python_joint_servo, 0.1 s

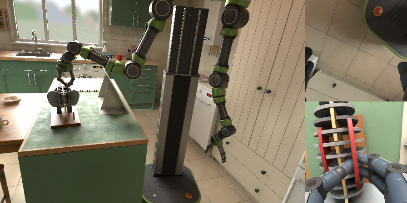R joints 87 15 98 0 -77 159, 80 -750 1073, -23 1 -97, -33 94 9, 0, tips 0 -10 144, 12 7 146, -12 7 146. L joints 35 -9 40 0 -66 0, 145 266 628, 8 6 -100, -82 -56 -10, 126, tips 0 75 145, 12 -74 147, -12 -74 147. Torso joints 803. Base. Camera 1265 -352 1427, -93 11 -34, 8 99 9
right.servo_j([1.512, 0.269, 1.718, 0.001, -1.346, 2.781])
right.gripper.move(0.000)
right.move_thumb(0.000, -0.010, 0.144)
right.move_index(0.012, 0.007, 0.146)
right.move_middle(-0.012, 0.007, 0.146)
left.servo_j([0.611, -0.150, 0.699, -0.006, -1.151, -0.006])
left.gripper.move(0.126)
left.move_thumb(0.000, 0.075, 0.145)
left.move_index(0.012, -0.074, 0.147)
left.move_middle(-0.012, -0.074, 0.147)
torso.move(0.803)
base.move(0.000, 0.000, 0.000)

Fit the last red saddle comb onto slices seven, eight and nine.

right.servo_j([1.515, 0.253, 1.701, 0.011, -1.307, 2.773])
right.move_thumb(0.000, 0.011, 0.134)
right.move_index(0.012, -0.013, 0.135)
right.move_middle(-0.012, -0.013, 0.136)
